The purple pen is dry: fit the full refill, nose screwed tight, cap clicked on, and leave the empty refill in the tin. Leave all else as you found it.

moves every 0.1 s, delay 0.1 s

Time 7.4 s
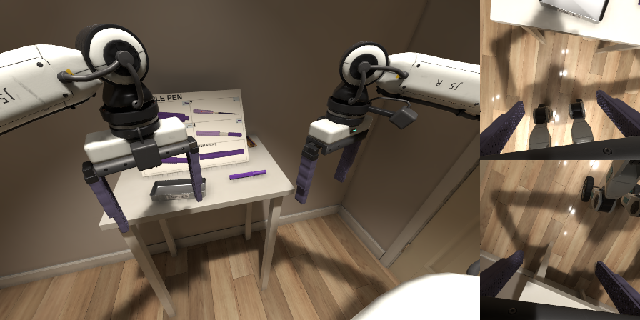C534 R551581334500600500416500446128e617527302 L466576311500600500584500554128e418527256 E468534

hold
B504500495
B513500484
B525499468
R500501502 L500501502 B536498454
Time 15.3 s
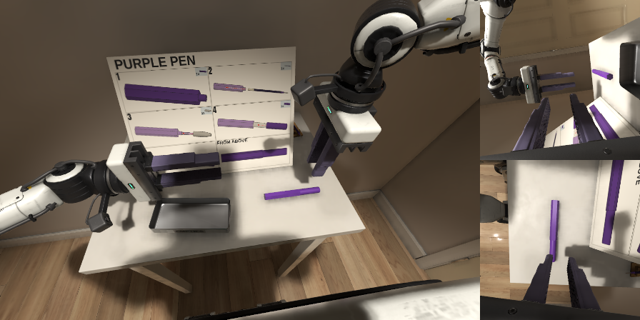C550 R547589316502600504494496600026e605491280 L493576306599500516500600500036e377566240 E492550

R532489510504510499500e517498479
R535488508504510499500e520499477
R536489505503511500500e520502476 L500500500
R537490503503512500500e521505474
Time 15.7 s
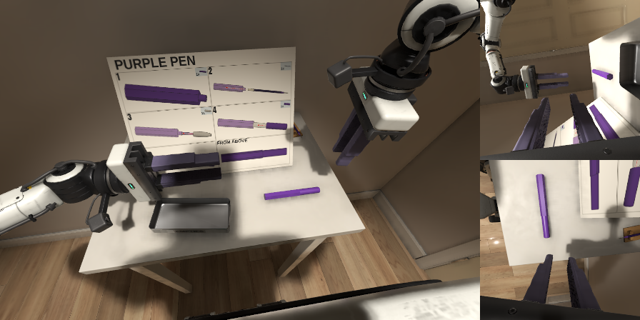C550 R561584320503600509509491599026e613491271 L493576306599500516500600500036e377566240 E492550

R537491501503512501500e521508473
R536493498502512502500e521511472
R533496496501511503500e521515473
R530500493500511504500e521519475
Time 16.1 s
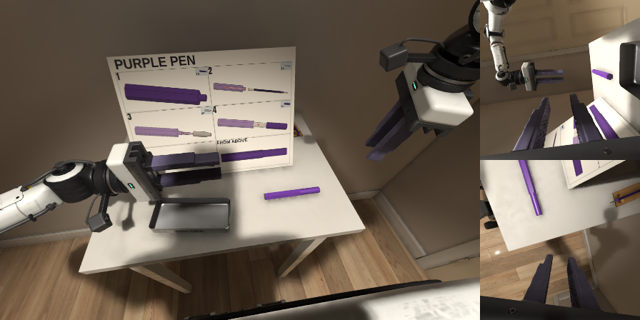C550 R577580320501599512528488595026e624495259 L493576306599500515500600500036e377565240 E492550

R525503491500510505500e520522477
R519507490499509506500e519526480
R513510490499508506500e517530483
R506513491498506507500e515534488
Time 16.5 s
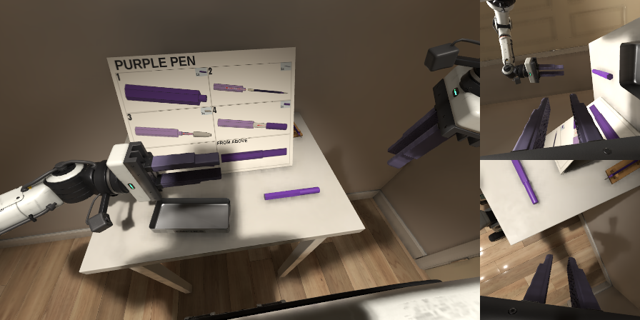C550 R587582316493599512542492590026e633506248 L493576306599500516500600500036e377566240 E492550

R499514491497503508500e512535493
R493515492497501508500e510536497
R486516494497499507500e507537505
R480515495497497507500e504538511
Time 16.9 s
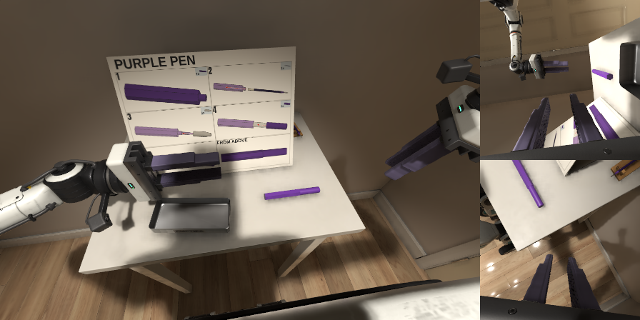C550 R586588313481598508546501589026e639522244 L493576306599500516500600500036e377565240 E492550

R476514496497495507500e502535514
R472511498497493505500e498533518
R470509498497491504500e495529524 Le500500500
R469507499498490503500e493522527
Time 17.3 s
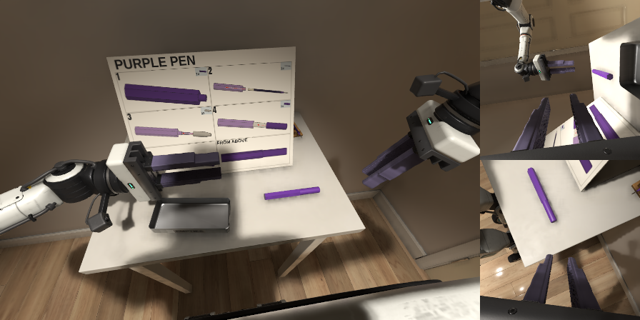C550 R574594311472596501538510592026e640537250 L493576306599500516500600500036e377566240 E492550

R469504499499489501500e491518528
R471503499500488499500e490514528
R473502499501488498500e487510529
R475500500501488497500e486504530
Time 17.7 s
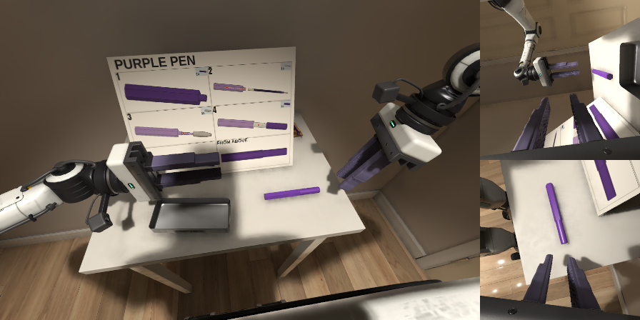C550 R561596310472596495521511597026e636546263 L493576306599500516500600500036e377566240 E492550

R478498500501488496500e485501529
R481497500502489495500e486497526
R484498500502490494500e485493525
R487497501503491494500e487491521
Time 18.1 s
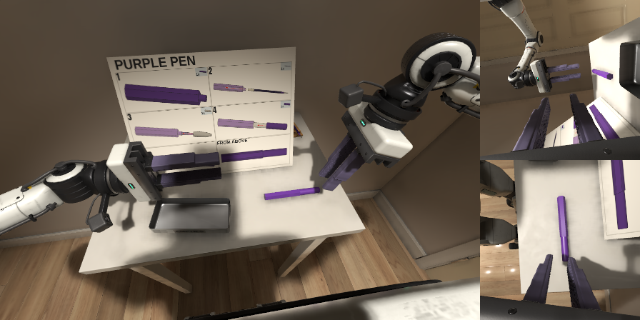C550 R552596310480598493504508600026e629546276 L493576306599500516500600500036e377565240 E492550

R489496502503491494500e486489520
R492496502503492493500e487490518
R495496502503493494500e487490515
R496497501503494494500e490489512
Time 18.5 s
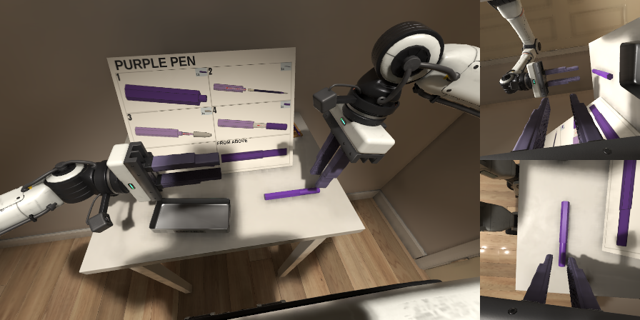C550 R547594311491599496491503600026e622542285 L493576306599500516500600500036e377566239 E492550

R497497502503495495500e492489510
R498497502502497496500
R499497502501498497500
R500498501501498498500
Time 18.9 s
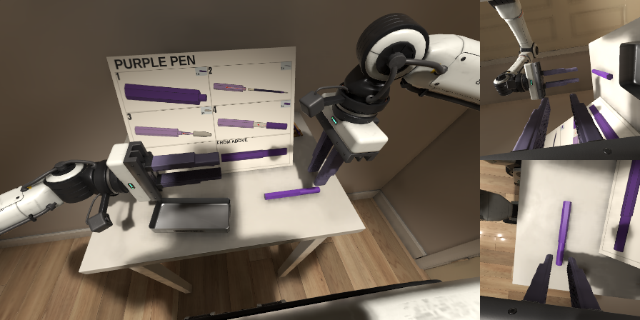C550 R546592312498600499485501599026e618538289 L493576306599500515500600500036e377566240 E492550

R500499500
hold
hold
R503521501500500499500e503504497
R507541501
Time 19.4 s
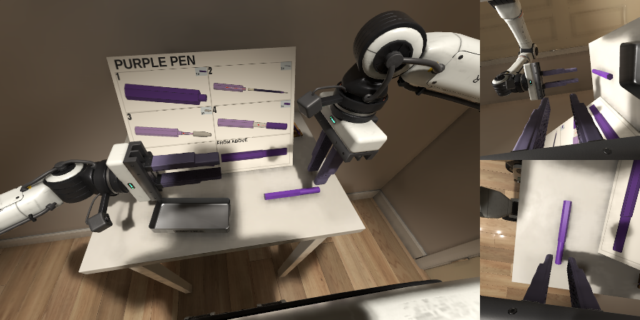C550 R546592312500600500484500599026e617537290 L493576306599500516500600500036e377565240 E492550

R506541501
R502531500
R500518500
R500507500
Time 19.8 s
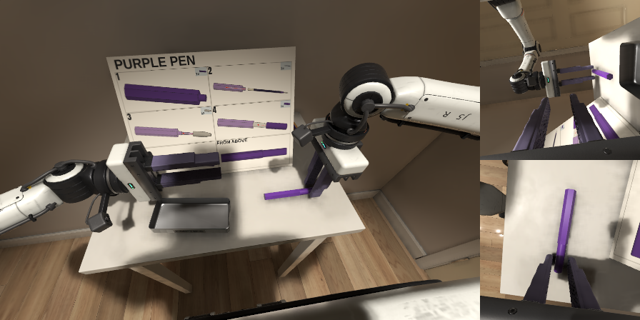C550 R548608312501600499484501599026e619543288 L493576306599500516500600500036e377565240 E492550

R501502500
hold
hold
R499500500501500500483
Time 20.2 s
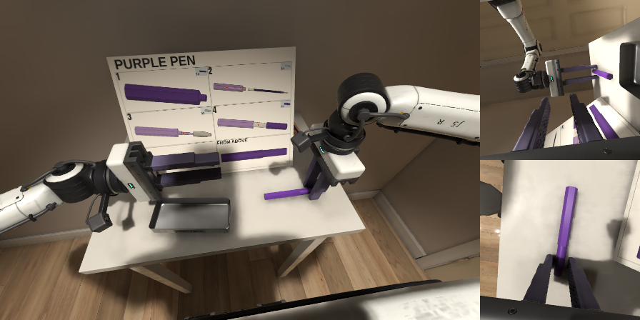C550 R548610312501600500484500599026e619544288 L493576306599500516500600500036e377565240 E492550

hold
R500500500
hold
hold
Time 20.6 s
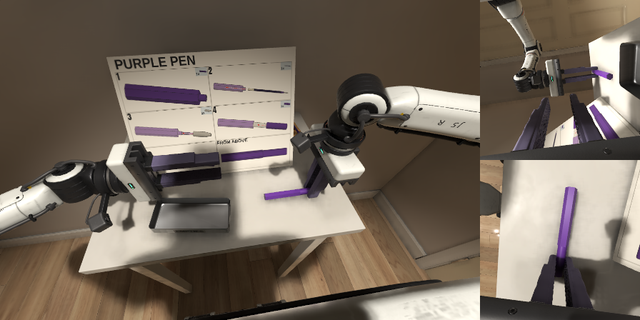C550 R548610312501600501484499599015e619544288 L493576306599500516500600500036e377565240 E492550

R500500500500500500495
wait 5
R500485500 L500504500
R498470500 L500507500
R492464499 L500505500
R483463499 L500502500
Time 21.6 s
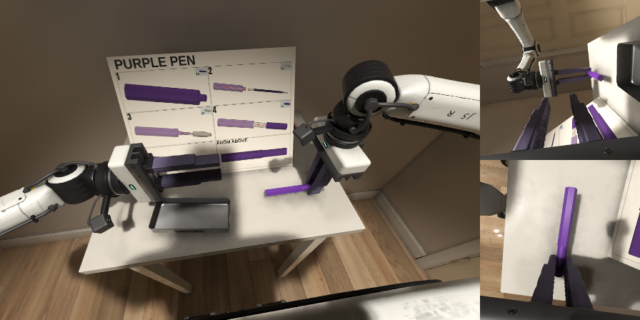C550 R548604312500600501484499599015e619541288 L493578306599500516500600500036e377566239 E492550

R473465500
R466467500499501500500e470482524
R463468499
R465471498
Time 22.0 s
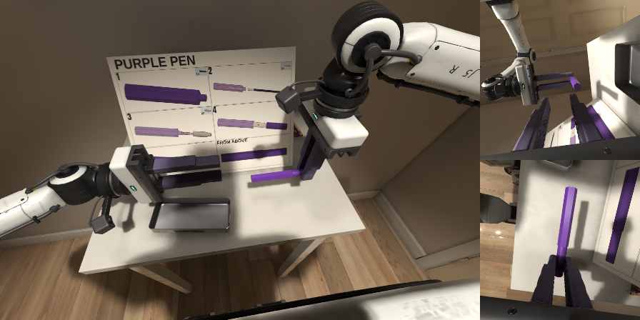C550 R537588312501600500484500599015e609535297 L493578306599500516500600500036e377567239 E492550

R479483499
R494495500
R500500500
R500500500
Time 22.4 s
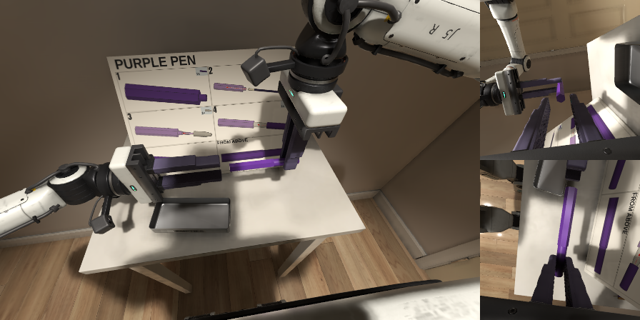C550 R527580311501600500484500599015e599530302 L493578306599500516500600500036e377566239 E492550

hold
hold
hold
R490500499
R479499497
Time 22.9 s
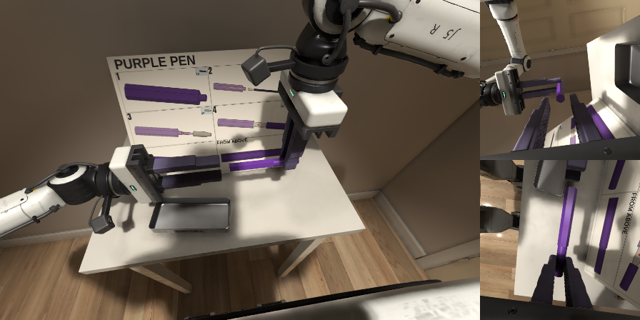C550 R527580311500600500484500599015e599530302 L493578306599500516500600500036e377566239 E492550

R472499496
R469500496
R468500496501500501500
R470500496
